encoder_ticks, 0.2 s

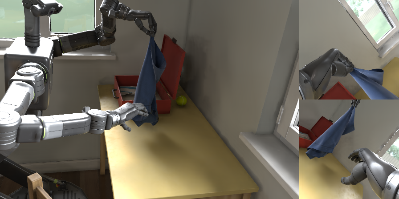R joints 95 99 -104 127 -10 5 90, 434 -297 221, 55 37 -74, 61 42 67, 71, tips 15 4 124, 21 90 125, 4 90 125, -13 90 122, -27 88 109. L joints 106 8 -53 94 38 -92 50, 536 -57 522, 56 -13 -82, -78 26 -57, 0, tips 15 -42 124, 24 -48 125, 5 -48 126, -13 -47 122, -28 -49 109. Torso joints 246. Base. Camera 225 -1330 818, 22 88 -43, 97 -21 8
3123,3176,870,3494,1932,2110,3075,71,15,4,124,21,90,125,4,90,125,-13,90,122,-27,88,109,3254,2139,1443,3115,2476,999,2616,0,15,-42,124,24,-48,125,5,-48,126,-13,-47,122,-28,-49,109,246,0,0,2048

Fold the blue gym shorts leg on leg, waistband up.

3123,3176,870,3494,1932,2110,3075,70,15,4,124,21,90,125,4,90,125,-12,90,121,-27,92,108,3254,2139,1443,3115,2476,999,2616,0,18,-68,113,19,-33,118,5,-40,122,-13,-48,122,-28,-49,109,246,0,0,2048
